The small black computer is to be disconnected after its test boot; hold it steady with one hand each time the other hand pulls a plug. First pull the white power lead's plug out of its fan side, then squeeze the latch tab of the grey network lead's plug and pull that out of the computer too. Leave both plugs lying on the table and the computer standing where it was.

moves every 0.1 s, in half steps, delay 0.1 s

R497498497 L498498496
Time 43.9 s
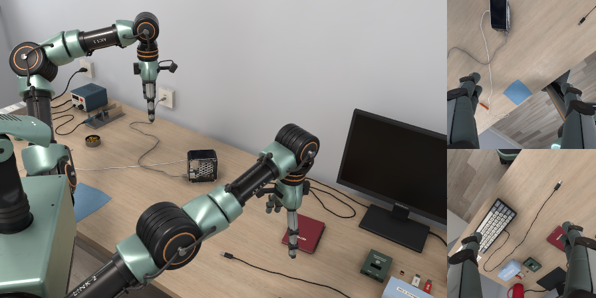C532 R545667434500600500481500598126t500425646i512574647m488574647e483633391 L453638532500600500520500402126t500575645i512426647m488426647e378603515

hold
hold
hold
R496500495
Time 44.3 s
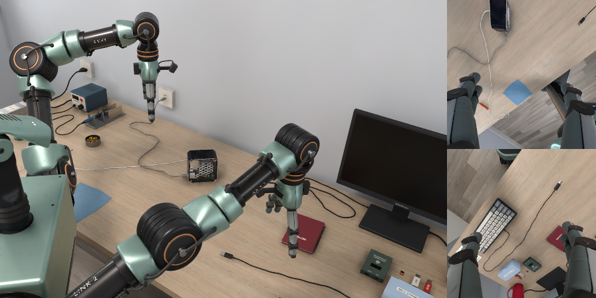C532 R545667434500600500481500598126t500425646i512574647m488574647e483633391 L453638532500600500520500402126t500575645i512426647m488426647e378603515

hold
hold
hold
hold
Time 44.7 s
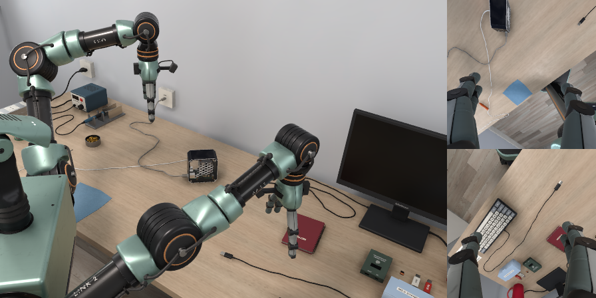C532 R545667434500600500481500598126t500425646i512574647m488574647e483633391 L453638532500600500520500402126t500575645i512426647m488426647e378603515

hold
hold
hold
hold
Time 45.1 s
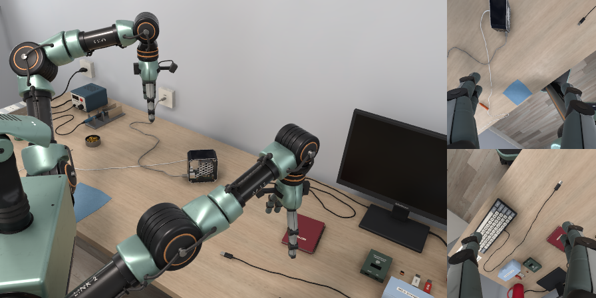C532 R545667434500600500481500598126t500425646i512574647m488574647e483633391 L453638532500600500520500402126t500575645i512426647m488426647e378603515

hold
R497494497e497492499 L497492499
R497484497e500482500 L497484499e503486501
R496472495e500474500 L498472496e503474501
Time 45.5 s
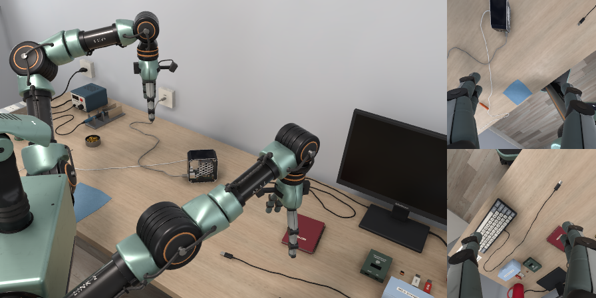C532 R545666434500600500481500598126t500425646i512574647m488574647e483633391 L453637532500600500520500402126t500575645i512426647m488426647e378603515

R496464495e500468500 L498464496e503464501
R498454496e502464499 L498454496e504456498
R498448496e503464501 L497446497e505452496
R497444497e502458499 L497440499e506448493
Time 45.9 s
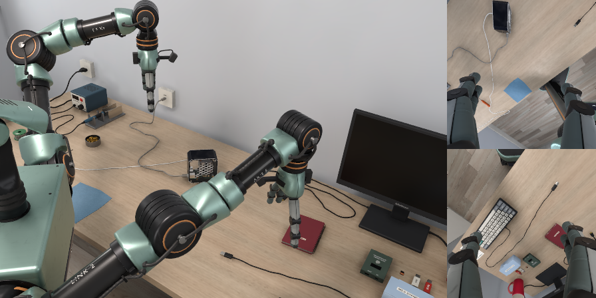C532 R545657434500600500481500598126t500425646i512574647m488574647e483626391 L453629532500600500520500402126t500575645i512426647m488426647e378596515

R497448497e500456500 L499448498e505452496
R497454497e500458500 L498454496e504456498
R498456496e500456500 L498454496e502456499
R498456496e500456500 L497454497e502456499
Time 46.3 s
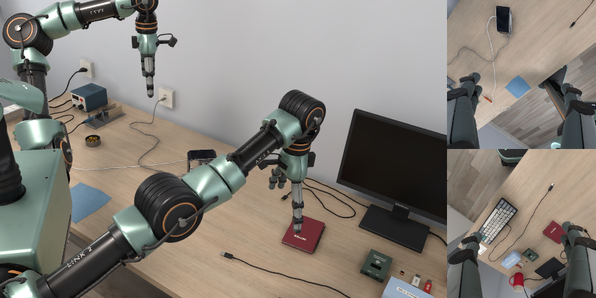C532 R544646434500600500481500598126t500425646i512574647m488574647e483616391 L453618532500600500520500402126t500575645i512426647m488426647e379585515

R497452497e500456500 L497452497e504456498
R497452497e500456500 L498452496e504454498
R497454497e500456500 L498454496e504454500
R498454496e500456500 L498452496e504454500
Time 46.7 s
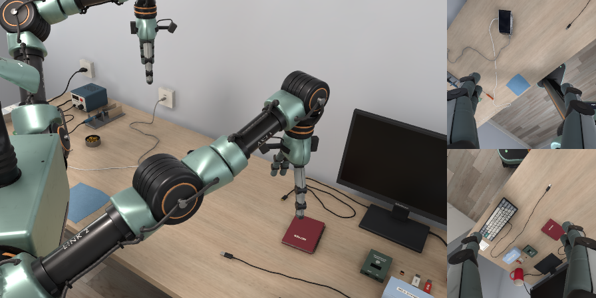C532 R544636434500600500481500598126t500425646i512574647m488574647e483606391 L453608532500600500520500402126t500575645i512426647m488426647e379575514

R498452496e500456500 L497450499e504454498
R497452497e500456500 L497452499e504454498
R497454497e500456500 L498454496e503456501
R497454497e500456500 L498454496e503456501
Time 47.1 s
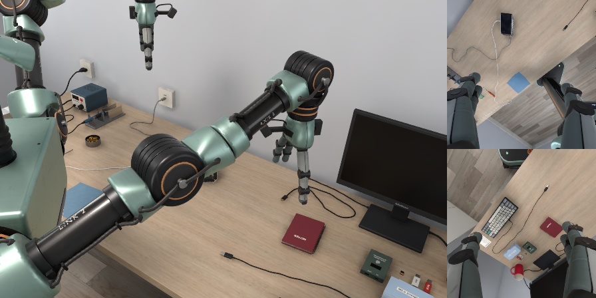C532 R545626434500600500481500598126t500425646i512574647m488574647e483596391 L453598532500600500520500402126t500575645i512426647m488426647e379565515

R498456496e500458500 L498456496e503456501
R498460496e500456500 L498458496e502458504
R496466495e498454501 L497466497e500464506
R496478495e498468501 L497476497e500478504
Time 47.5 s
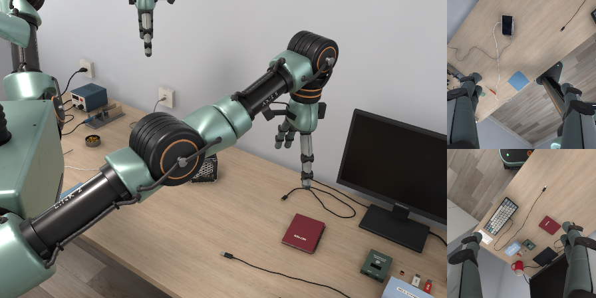C532 R545617434500600500481500598126t500425646i512574647m488574647e483586391 L453589532500600500520500402126t500575645i512426647m488426647e378555515

hold
R496496495
hold
hold
